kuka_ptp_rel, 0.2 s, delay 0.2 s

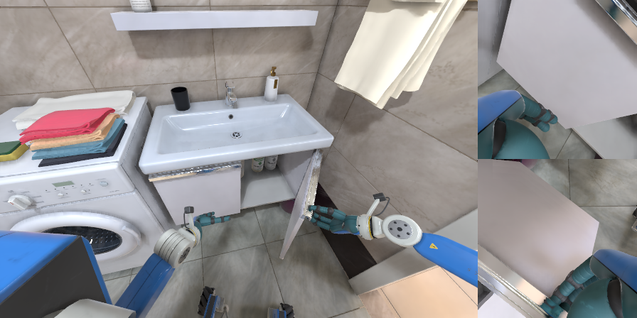R joints 15 77 -43 117 -70 28 -58, 475 -176 698, 39 92 0, 0 0 -100, 10, tips 14 35 123, 18 61 125, 4 59 124. L joints -23 18 -18 131 5 -57 123, 433 142 624, 61 -71 -36, -37 -65 66, 96, tips 15 12 123, 21 -106 124, 4 -106 125. Torso joints 422. Base. Head 10 43. Camera 133 14 1218, 72 13 -68, 17 -98 0

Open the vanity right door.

R: PTP_REL {A1 -5.92, A2 1.21, A3 6.03, A4 -3.89, A5 7.20, A6 3.53, A7 -7.77}
R: GRIP(0.0)
